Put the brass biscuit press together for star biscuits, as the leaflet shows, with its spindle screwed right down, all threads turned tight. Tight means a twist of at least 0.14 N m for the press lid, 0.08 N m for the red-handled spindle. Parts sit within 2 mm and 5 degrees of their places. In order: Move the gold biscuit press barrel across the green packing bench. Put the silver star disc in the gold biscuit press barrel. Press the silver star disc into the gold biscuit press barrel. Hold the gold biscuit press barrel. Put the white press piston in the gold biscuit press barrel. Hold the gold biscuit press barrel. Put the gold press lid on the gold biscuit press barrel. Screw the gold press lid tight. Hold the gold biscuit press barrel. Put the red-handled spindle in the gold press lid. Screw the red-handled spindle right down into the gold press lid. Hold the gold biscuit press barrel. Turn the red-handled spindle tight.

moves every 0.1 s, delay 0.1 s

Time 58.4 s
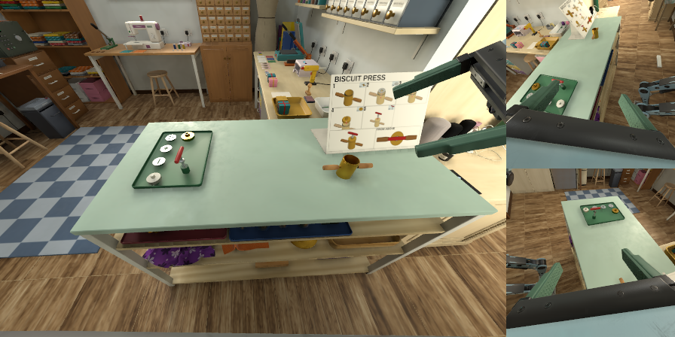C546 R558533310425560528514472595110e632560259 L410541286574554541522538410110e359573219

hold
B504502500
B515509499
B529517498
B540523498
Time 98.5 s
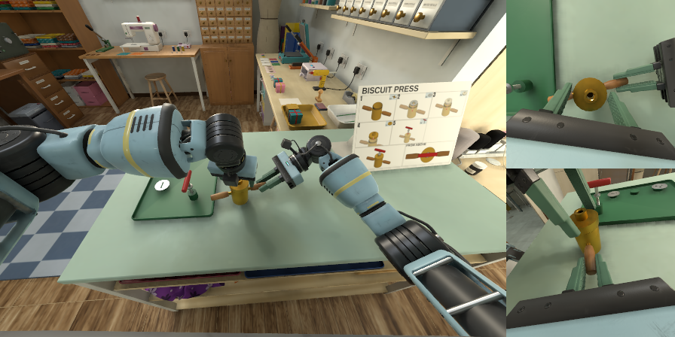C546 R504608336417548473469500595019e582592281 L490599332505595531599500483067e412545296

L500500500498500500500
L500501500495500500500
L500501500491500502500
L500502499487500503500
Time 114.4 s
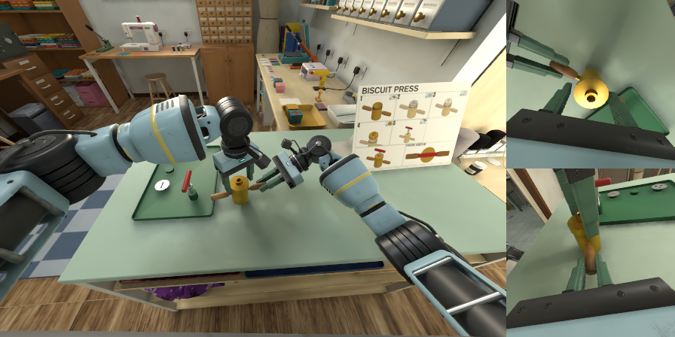C546 R504608336417548473469500595019e582592281 L490601331500600500423499436068e420550298

hold
L500500500500500500481
L500500500
hold
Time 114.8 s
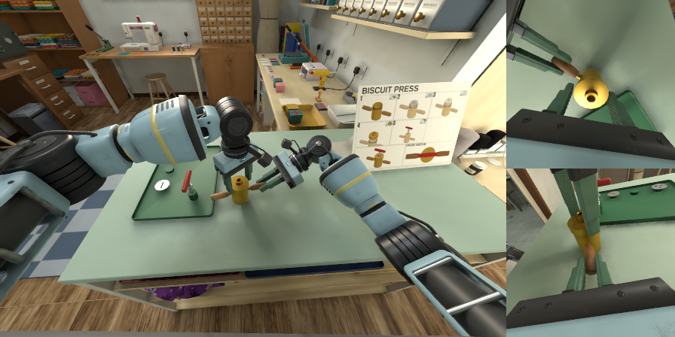C546 R504608336417548473469500595019e582592281 L490601331499600499426499433059e420550298

hold
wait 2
L501500500500523500500e500496500
L501500500500547500500
L501500500500555500500
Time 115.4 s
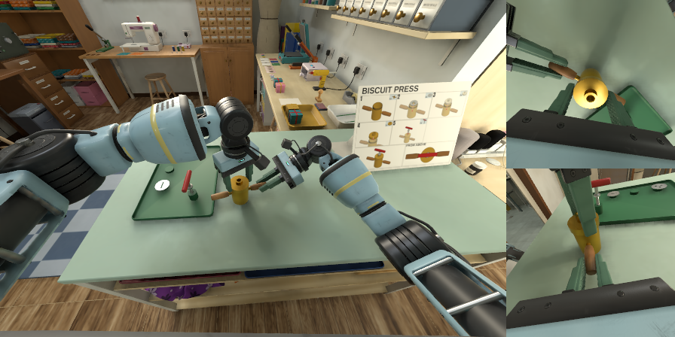C546 R504609336417548473469500595019e582592281 L490601331499600500412499452059e420550298

L501500500500555499500
L500500500500555499500e498496500
L501500500500555499500
L501500500500555500500
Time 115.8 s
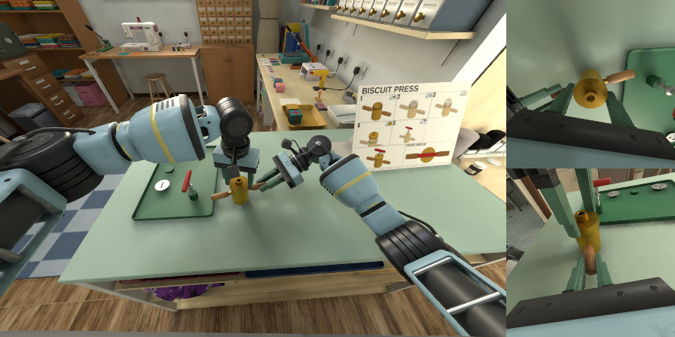C546 R504608336417548473469500595019e582592281 L490601331499600500406499533059e420549298

L501500500500555499500
L501500500500555499500e499496500
L501500500500555499500
L501500500500555499500
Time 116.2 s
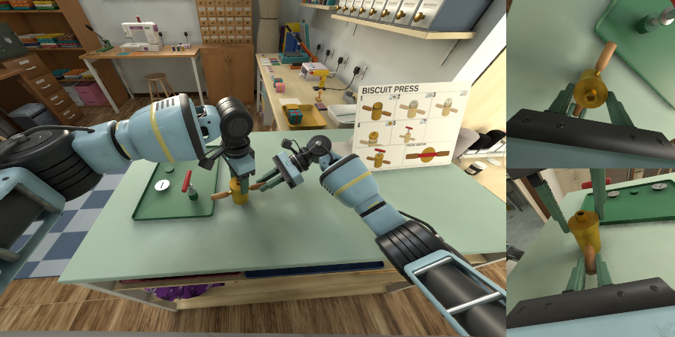C546 R504608336417548473469500595019e582592281 L490601331499600500461500592059e420548298

L501500500499555499500
L501500500499555500500e501497500
L501500500500555500500
L500500500500555499500
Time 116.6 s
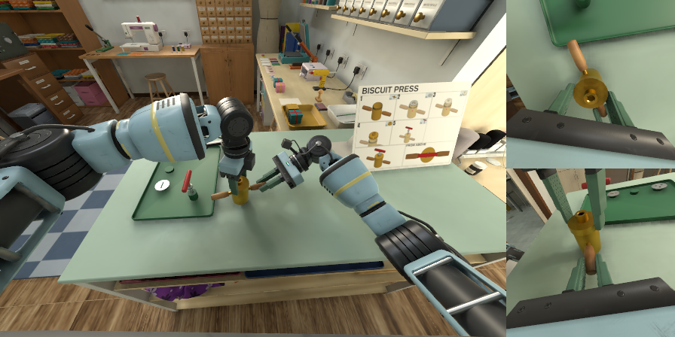C546 R504609336417548473469500595019e582592281 L490601331499600500542501591059e420547298

L500500500500555499500
L500500500500555500500e499497500
L501499500500554500500
L501499500500554500500
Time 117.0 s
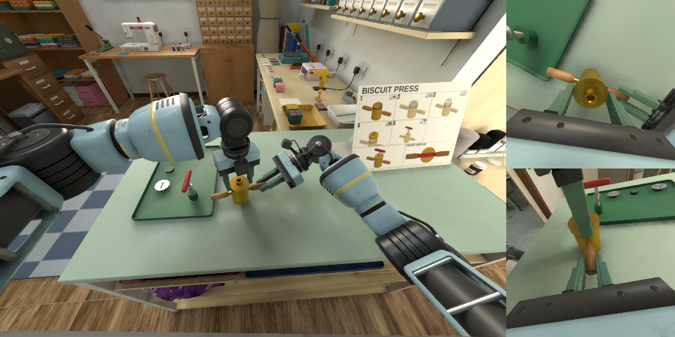C546 R504608336417548473469500595019e582592281 L490601331499600500595501530059e420547298

L500499500500555499500e500498500
L500500500500555499500
L500499500500551500510
L501499500500532500509
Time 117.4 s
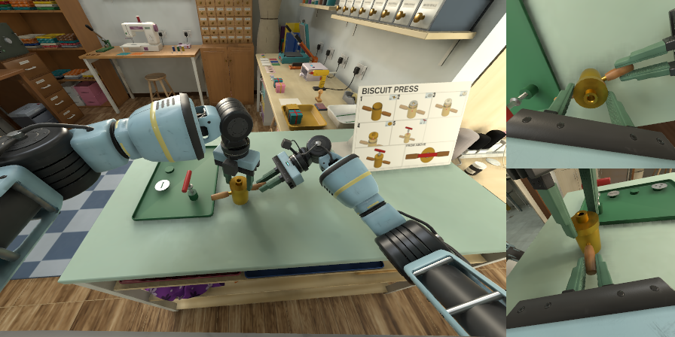C546 R504609336417548473469500595019e582592281 L490602331499600500587500451060e420547298

hold
L499501500500502500500
L499501500500496500500
L500500500500476500500e499498500
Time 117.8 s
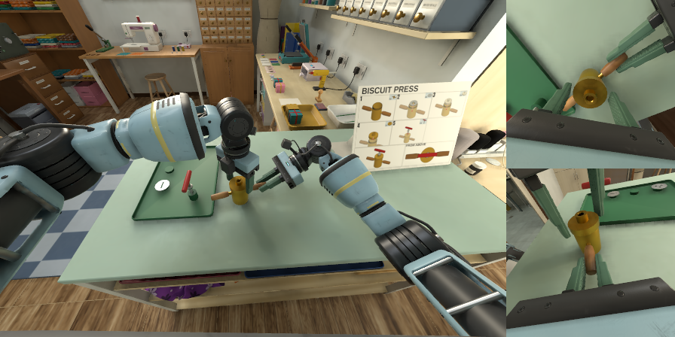C546 R504609336417548473469500595019e582592281 L490601331499600500576500436069e420547298

L500500500500456500500
L500500500500447500500
L500500500500446500500e500500500
L500500500500445500500
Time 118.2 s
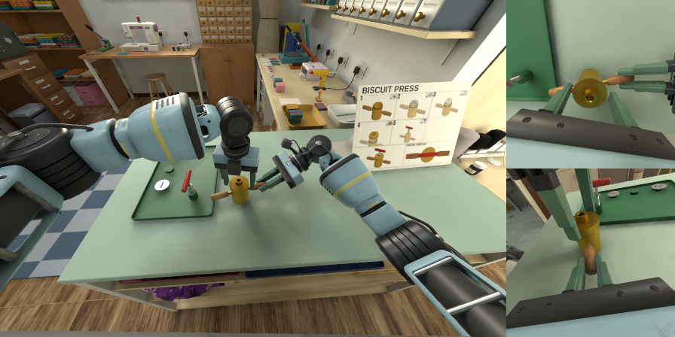C546 R504608336417548473469500595019e582592281 L490601331500600500600500495068e420547298

L500500500500445500500
L499500500500445501500e501501500
L500500500500445501500
L501500500500445500500e500499500
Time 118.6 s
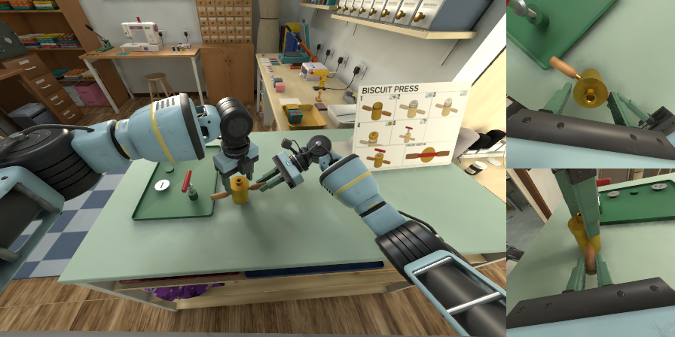C546 R504608336417548473469500595019e582592281 L490601331499600500571501571068e420547298

L500500500500445500500
L499499500500446500500
L500500500500446500500e500501500
L500500500500445500500
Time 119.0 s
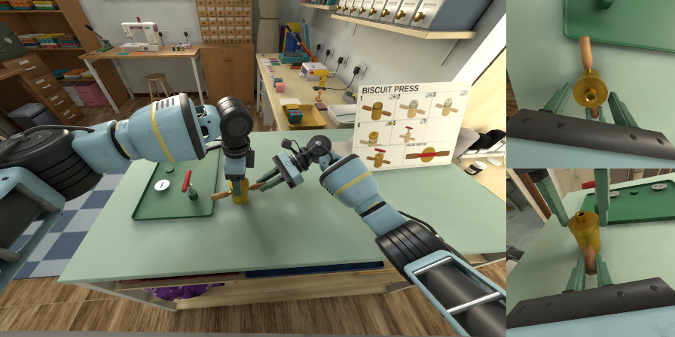C546 R504608336417548473469500595019e582592281 L490601331499600500496500600068e420548298

L500500500500445500500
L500500500500445500500e500501500
L500500500500445500500
L500500500500445500500
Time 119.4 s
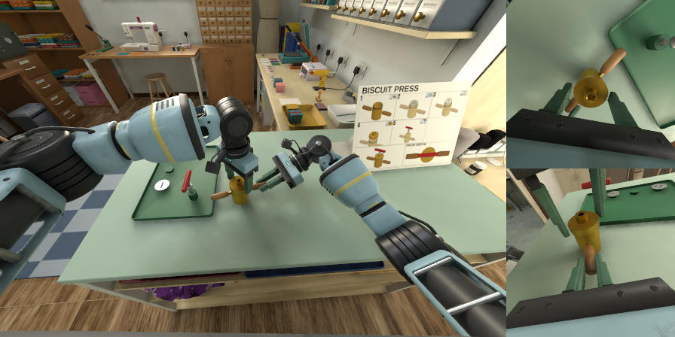C546 R504608336417548473469500595019e582592281 L490601331499600500423500564068e420548298

L500501500499445500500e501502500
L500500500500445500500
L500500500500445500500
L500500500500446500500e500501500
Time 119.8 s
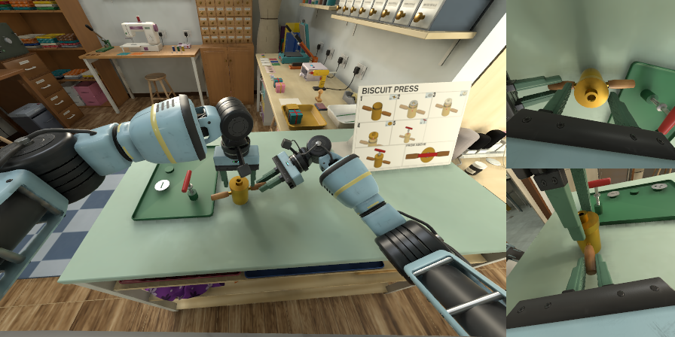C546 R504608336417548473469500595019e582592281 L490601331499600500401499486068e420549298

L500500500500446500500
L500500500500445500500
L499501500500449500500e500501500
L500500500500468500500
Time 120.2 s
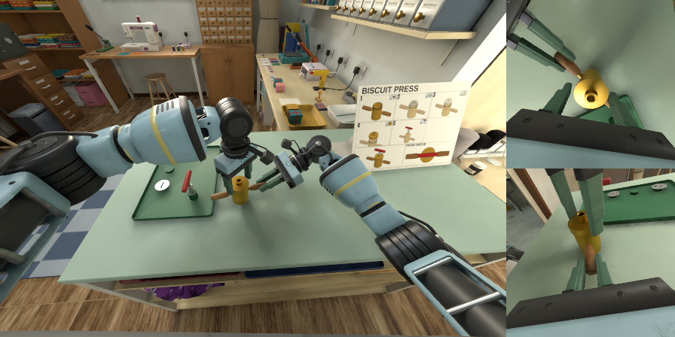C546 R504608336417548473469500595019e582592281 L490601331500600500443500418068e420550298

hold
hold
L500500500500500500481
hold
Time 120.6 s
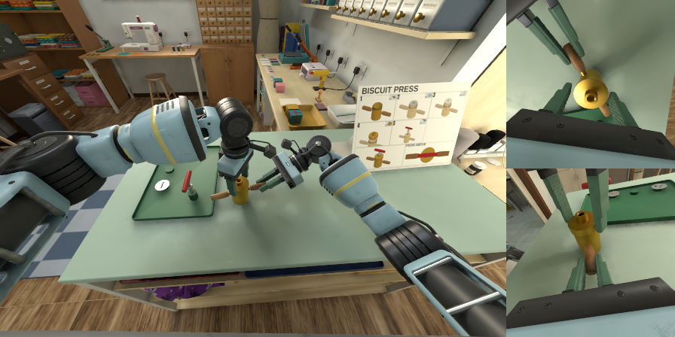C546 R504609336417548473469500595019e582592281 L490601331500600500459500409068e420550298

hold
hold
L500500500500504500500
L500500500500522500500
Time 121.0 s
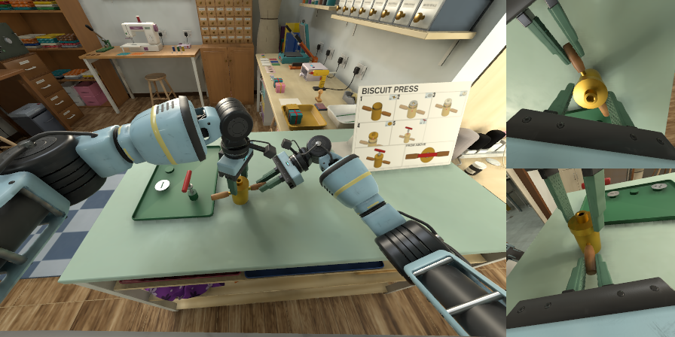C546 R504609336417548473469500595019e582592281 L490601331500600500458500409059e420550298

L500500500500541500500
L500500500500550500500e499497500
L500500501500552500500
L500500501500552500500
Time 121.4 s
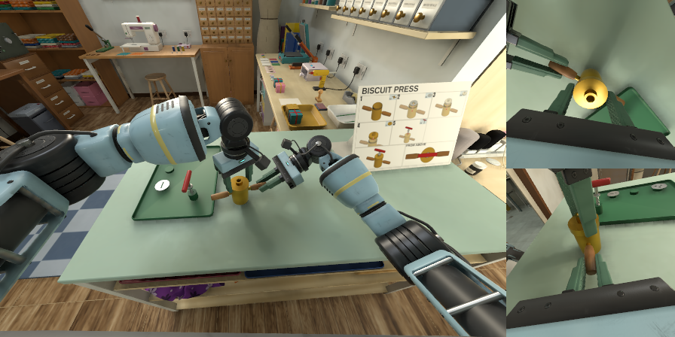C546 R504608336417548473469500595019e582592281 L490601331499600500414499449059e420550298

L500500501500552500500e500497500
L501500501500552500500
L501500501500552499500
L501500500500552499500e499497500
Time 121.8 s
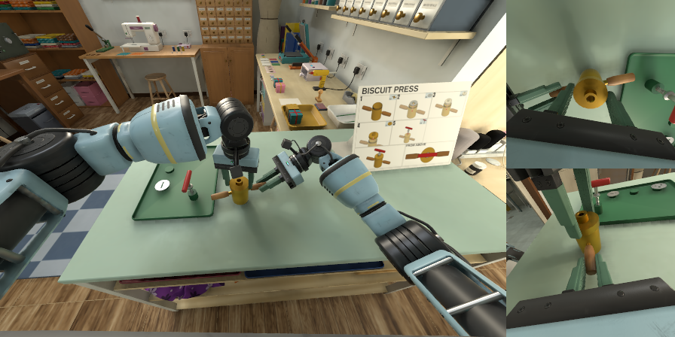C546 R504609336416548473470500595019e582592281 L490601331499600499403499526059e420549298

L501500500500552499500
L501500500500552499500
L501500500500552499500
L501500500500552499500e499497500
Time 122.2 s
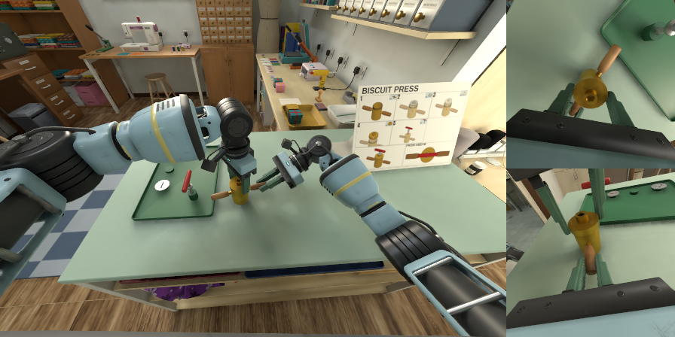C546 R504608336417548473469500595019e582592281 L490601331499600500450500587059e420548298

L501500500500552499500
L501500500500552499500
L501500500500552500500
L501500500500552500500e500496500
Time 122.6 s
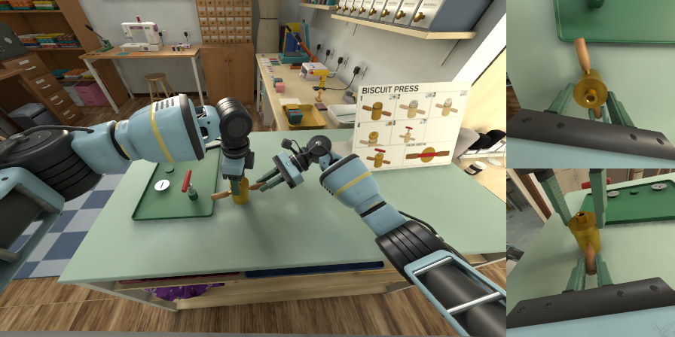C546 R504608336417548473469500595019e582592281 L490601331499600500526500597059e420548298

L501500500499552500500
L501500500499552500500
L501500499500552499500
L501500499500552499500e499498500
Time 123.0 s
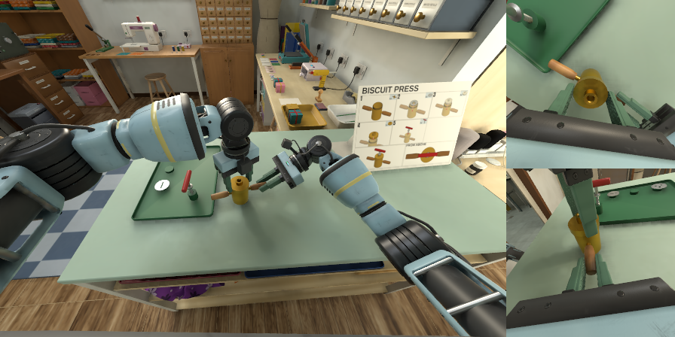C546 R504608336417548473469500595019e582592281 L490601331499600499587501550059e420547298

L501500500500552499500
L501499500500553500500
L501499500500552499500
L501500500500546499500e500497500
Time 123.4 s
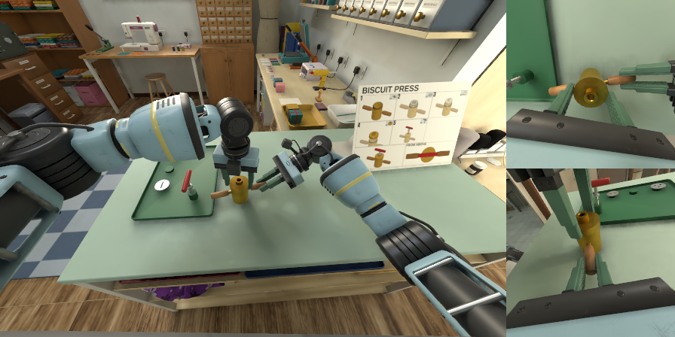C546 R504608336416548474470500595019e582592281 L490601331499600500597501475059e420546298

L501500500500536499500
L501500499500521500500
hold
L501500499500502500500
